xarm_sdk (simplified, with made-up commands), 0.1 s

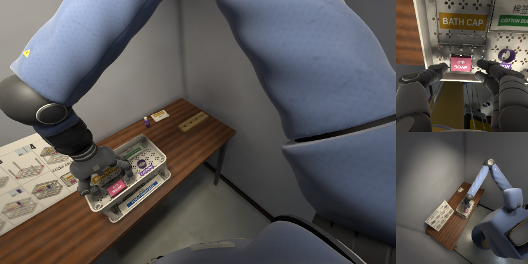R 436 207 204, 0 1 -100, 48 -87 -1, 63, tips 0 -43 177, 15 42 178, -15 42 178. Base. Head -15 47. Camera 134 -22 710, 66 -18 -73, -27 -96 0
arm.set_servo_cartesian([436.1, 206.9, 204.1, -179.4, -0.5, 29.0])
arm.set_gripper_position(351)
arm.move_thumb(0.0, -43.4, 176.8)
arm.move_index(15.2, 42.0, 178.0)
arm.move_middle(-15.2, 41.9, 178.0)
base.move(0.0, 0.0, 0.0)
head.move(-15.4, 46.6)

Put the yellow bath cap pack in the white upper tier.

arm.set_servo_cartesian([460.5, 193.8, 234.3, -178.1, -4.3, 22.9])
arm.set_gripper_position(444)
arm.move_thumb(0.0, -55.4, 176.8)
arm.move_index(15.2, 54.0, 178.0)
arm.move_middle(-15.2, 53.9, 178.0)
head.move(-15.3, 46.6)
